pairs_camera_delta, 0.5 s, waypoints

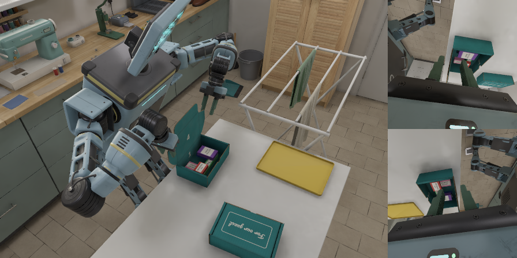R -98 88 1139, 16 53 83, -91 -26 33, 36. L 61 -83 1369, -27 93 25, 82 36 -45, 36. Base. Camera 998, -4 -75 -66

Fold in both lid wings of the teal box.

R: position x=+9 y=-2 z=+19 rotation rx=-2.6 ry=-1.7 rz=+0.2 grip=-36 | L: position x=-9 y=+19 z=-5 rotation rx=+2.4 ry=+1.7 rz=-0.8 grip=-36 | base forward=+0 left=+0 turn_left=+0.0
